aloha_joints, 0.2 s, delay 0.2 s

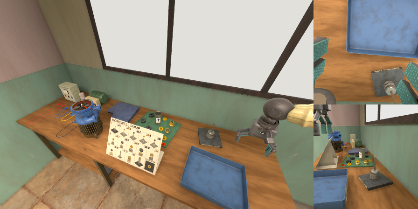R joints 141 70 34 125 99 77 -105, 567 -397 334, -1 0 -100, 50 87 -1, 112. Torso joints 726. Base. Head 8 37. Camera 137 11 860, 79 12 -60, 14 -99 0
[2.457, 1.227, 0.599, 2.182, 1.729, 1.336, -1.824, 1.00, 0.726, 0.000, 0.000, 0.000, 0.145, 0.638]

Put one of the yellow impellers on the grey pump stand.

[2.458, 1.229, 0.599, 2.184, 1.728, 1.337, -1.823, 1.00, 0.727, 0.018, 0.002, 0.248, 0.145, 0.638]
